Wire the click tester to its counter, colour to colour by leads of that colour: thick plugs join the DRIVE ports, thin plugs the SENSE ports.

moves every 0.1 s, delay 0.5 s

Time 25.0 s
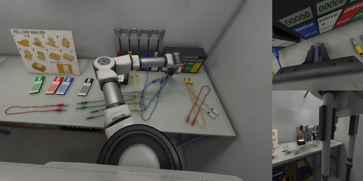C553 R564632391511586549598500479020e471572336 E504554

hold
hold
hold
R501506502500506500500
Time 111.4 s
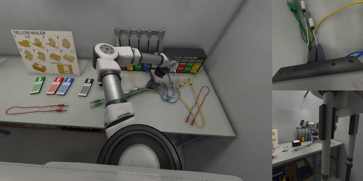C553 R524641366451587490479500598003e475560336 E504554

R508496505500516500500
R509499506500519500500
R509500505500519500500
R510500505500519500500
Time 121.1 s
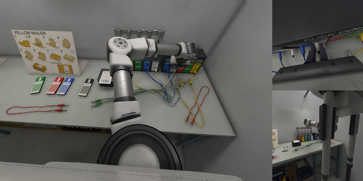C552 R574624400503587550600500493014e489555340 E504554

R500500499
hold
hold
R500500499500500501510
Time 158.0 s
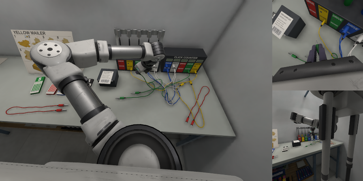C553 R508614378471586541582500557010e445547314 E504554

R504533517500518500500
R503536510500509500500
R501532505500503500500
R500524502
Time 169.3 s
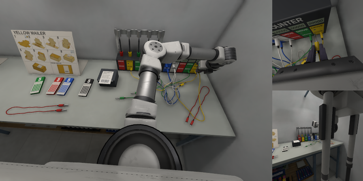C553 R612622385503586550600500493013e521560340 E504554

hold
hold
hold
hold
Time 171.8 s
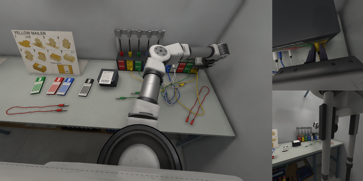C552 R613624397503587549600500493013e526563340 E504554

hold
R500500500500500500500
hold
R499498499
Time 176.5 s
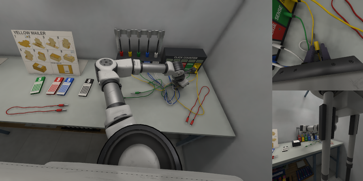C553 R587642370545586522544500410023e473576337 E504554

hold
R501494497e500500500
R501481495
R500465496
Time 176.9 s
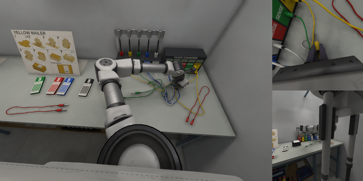C553 R586642371545586523544501410014e473575336 E504554

R498455496
R494451497500498500500
R487453499500496500500
R473463503500492500500
R459476507500488500500
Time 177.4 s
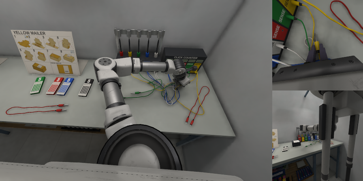C553 R587634369545587522544500410014e472572336 E504554

R451489510500485500500
R449497512500484501500
R448500512500484501500
R448500512500484500500e469500475
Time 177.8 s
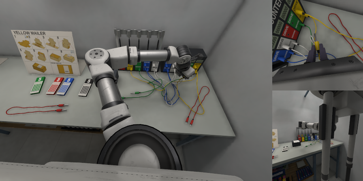C553 R580615369544586525550500413014e466561333 E504554

R448500512500484500500
R448501512500484500500
R447500512500484500500
R447500511500484500500
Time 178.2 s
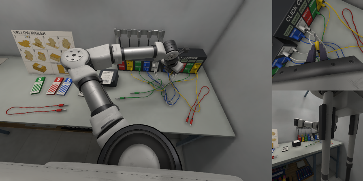C553 R558612374536586535569500427014e451557323 E504554

R447500511500484500500
R448500511500484500500
R448500512500483501500
R447501512500483501500
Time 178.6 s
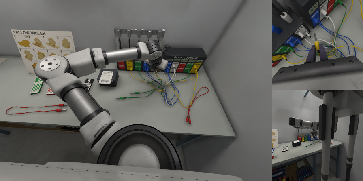C553 R532611380526586544586500449014e439557311 E504554

R448504512500484500500
R452508513500486500500
R464516515500489500500
R477524515500492500500e498516502
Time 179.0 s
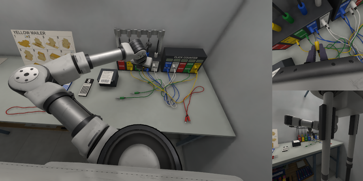C553 R512611384516586548595500469013e431555300 E504554

R488523512
R496517508
R500509504
R501505502500499500500
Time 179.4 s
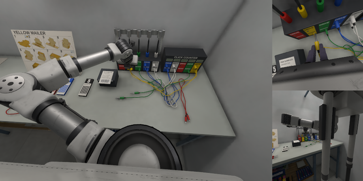C553 R490617391505586550600500491013e427557294 E504554

R500502501
R500501500
hold
hold
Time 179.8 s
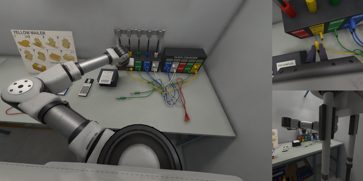C553 R488623394504586551600500492013e427562296 E504554

R500500500
hold
hold
R500500505
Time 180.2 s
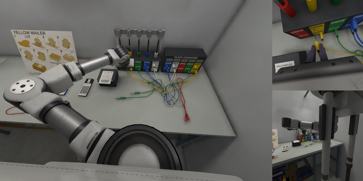C553 R489624394503586551600500493013e427562296 E504554

R501501510501500500500
R501501511
R501500511
R501499512
R500500514
R501500515
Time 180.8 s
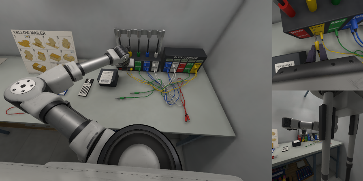C553 R489624396504586551600500493013e428563297 E504554

R501500516502500500500
R501500517503500500500
R501500518504500500500
R500500513504500500500
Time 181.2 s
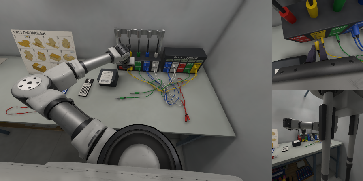C553 R489624401504586551600500493013e430563301 E504554

R500500513
hold
hold
hold
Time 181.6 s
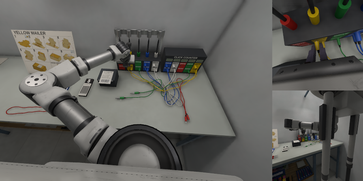C552 R490624405503586551600500494014e432564304 E504554

R500500505502500500500
R500500500500501500500
R500500499
hold
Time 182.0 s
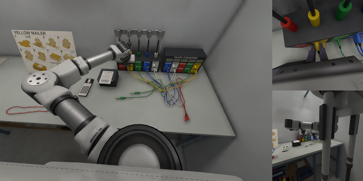C552 R490624406503586551600500493013e432564305 E504554

hold
R500500499500500500510
hold
hold
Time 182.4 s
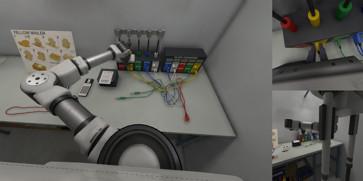C553 R489624405503586551600500493013e432563304 E504554

hold
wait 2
R500495498
R500485493
R504476484500494500500
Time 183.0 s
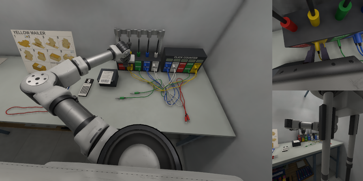C553 R489624405503586551600500493023e432563303 E504554

R512473473500483500500
R520479467499472500496e510478508
R528491465499464500500
R533499465499458500500
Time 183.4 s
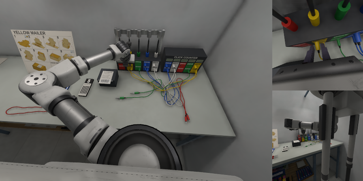C553 R489621404503586551600500493023e431562302 E504554

R535501463499455500500
R536501461499454500500
R537502460499454500500e550495540
R537501459498454500500e552488533
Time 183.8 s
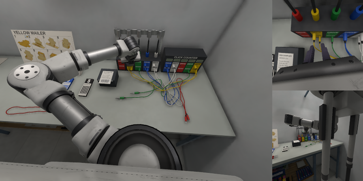C553 R497612390484586549595500531019e435552306 E504554

R539501458498454500500e554481526
R540500458499453500500e548486520
R541500458499454500500
R542501459499454500500
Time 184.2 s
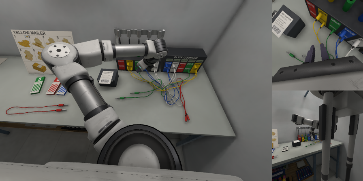C553 R513613374458586529555499583019e454548323 E504554

R543501459499454500500
R544500459500454500500
R545499459500454500500
R546500460500454499500e505505503
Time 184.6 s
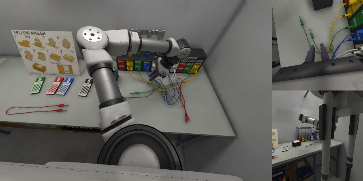C553 R530613355450586495489500599019e475544332 E504554

R546500461500454499500e500506502
R546504463499456499500
R544512465499461499500
R539523469500470499500
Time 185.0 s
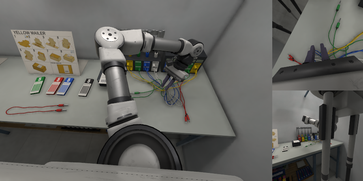C553 R549613337464586465429499570019e484546336 E504554

R531533475500481499500
R523534482500490499500
R514527488
R507517494
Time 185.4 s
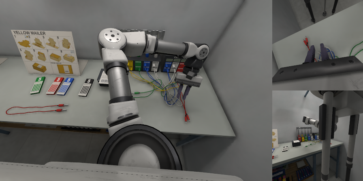C553 R569615321492586450401499514019e485547336 E504554

R503509498
hold
R501501500
hold
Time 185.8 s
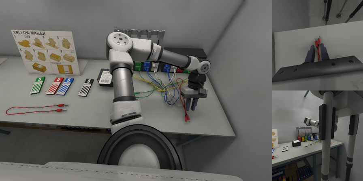C553 R579629312502587450400499495019e491552339 E504554

hold
hold
hold
R502501490500499500503
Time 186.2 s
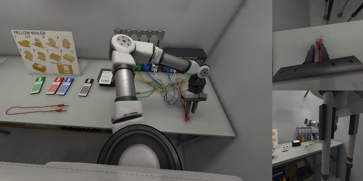C553 R580631312502587450400500495019e492553339 E504554

R504504479500497500500
R504507474500497500500
R504511475500497500500
R503517484
R501521494
R497517500
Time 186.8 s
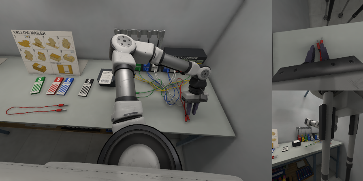C553 R581632308503587450400500493019e492553339 E504554

R494511502
R498505506
R503502510
R504501512
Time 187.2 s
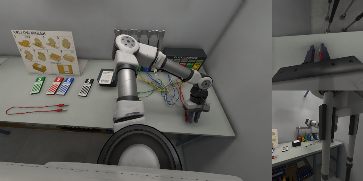C553 R582639300504587450400500491022e495555340 E504554

R501501513
R499501514
R499501514
R499502513
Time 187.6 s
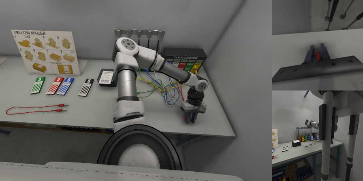C553 R581641303504587450400500491022e495557340 E504554

R499502511
R499503507
R500503504500500500478
hold
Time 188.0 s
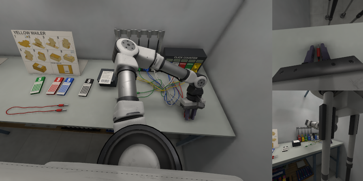C553 R581641308504587450400500491022e494558341 E504554

hold
hold
R500502501501500499500
hold
